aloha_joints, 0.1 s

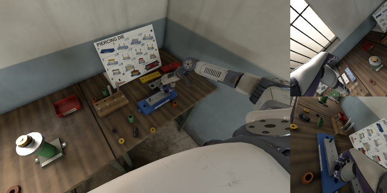R joints 37 63 -52 86 100 -53 -57, 518 -351 907, -1 -1 -100, 49 87 -2, 15, tips 15 31 124, 24 59 126, 6 61 126, -10 43 56, -22 41 51. L joints -1 87 58 103 92 -110 11, 358 514 1380, 0 0 -100, -100 0 0, 96, tips 15 12 123, 21 -106 124, 4 -106 125, -13 -107 122, -28 -104 102. Torso joints 810. Base. Head -24 53. Camera 118 -30 1513, 55 -24 -80, -41 -91 0
[-0.013, 1.512, 1.008, 1.795, 1.604, -1.920, 0.185, 1.00, 0.015, 0.012, 0.123, 0.021, -0.106, 0.124, 0.004, -0.106, 0.125, -0.013, -0.107, 0.122, -0.028, -0.104, 0.102, 0.643, 1.102, -0.914, 1.495, 1.741, -0.932, -0.987, 0.15, 0.015, 0.031, 0.124, 0.024, 0.059, 0.126, 0.006, 0.061, 0.126, -0.010, 0.043, 0.056, -0.022, 0.041, 0.051, 0.810, 0.000, 0.000, 0.000, -0.420, 0.929]

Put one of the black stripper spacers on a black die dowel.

[-0.013, 1.512, 1.008, 1.795, 1.604, -1.920, 0.185, 1.00, 0.015, 0.012, 0.123, 0.021, -0.106, 0.124, 0.004, -0.106, 0.125, -0.013, -0.107, 0.122, -0.028, -0.104, 0.102, 0.643, 1.102, -0.914, 1.495, 1.741, -0.932, -0.987, 0.20, 0.015, 0.028, 0.124, 0.024, 0.062, 0.126, 0.006, 0.064, 0.126, -0.011, 0.042, 0.056, -0.021, 0.041, 0.052, 0.810, 0.000, 0.000, 0.000, -0.420, 0.930]
